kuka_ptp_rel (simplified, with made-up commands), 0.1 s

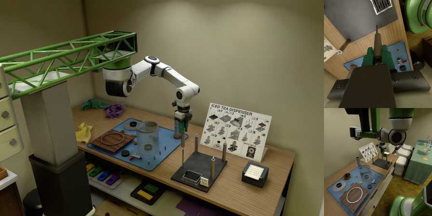R joints -13 91 106 121 -83 -76 -3, 569 -242 283, -1 0 -100, -96 27 1, 21. Torso joints 611. Base. Camera -685 -869 1073, 77 47 -42, 51 -86 -2

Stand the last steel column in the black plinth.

PTP_REL {A1 -0.09, A2 -0.09, A3 0.11, A4 -0.12, A5 0.11, A6 0.06, A7 0.19}
GRIP(0.0)
